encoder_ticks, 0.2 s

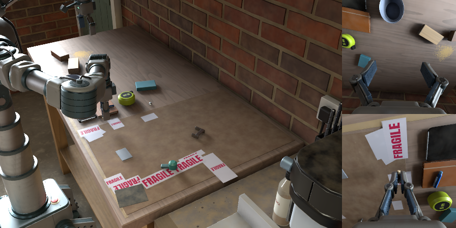R joints 97 78 -107 137 -97 82 -108, 311 -312 951, -1 0 -100, 22 97 0, 6. L joints 107 28 -87 101 -74 97 -106, 447 70 1137, 0 0 -100, 0 100 0, 96. Torso joints 393. Base. Camera -183 -1422 1760, 48 67 -56, 81 -59 -1
3149,2940,836,3610,939,2980,821,6,3267,2365,1055,3195,1203,3154,846,96,393,0,0,2048

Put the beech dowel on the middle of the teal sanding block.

3149,2939,837,3608,941,2981,821,0,3267,2365,1055,3195,1203,3154,846,96,393,0,0,2048
